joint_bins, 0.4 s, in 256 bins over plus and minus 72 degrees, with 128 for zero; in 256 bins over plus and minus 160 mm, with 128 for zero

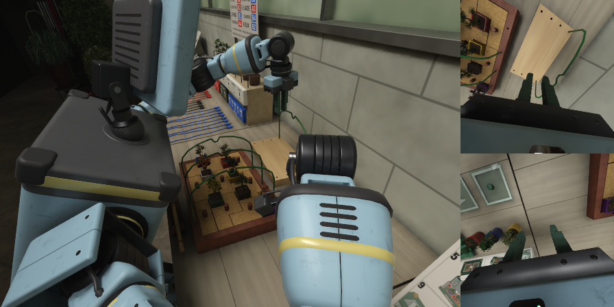R joints 140 63 -84 119 -71 106 -120, 413 -299 192, 0 0 -100, 2 100 0, 51. L joints 141 25 -88 65 102 -106 -34, 608 187 246, 3 -1 -100, 97 23 3, 19. Torso joints 356. Base. Camera 224 -518 601, 21 80 -56, 95 -30 -8

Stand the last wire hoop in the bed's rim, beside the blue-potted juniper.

128 128 128 128 128 128 128 118 126 112 127 89 122 128 79 44 128 128 128 128
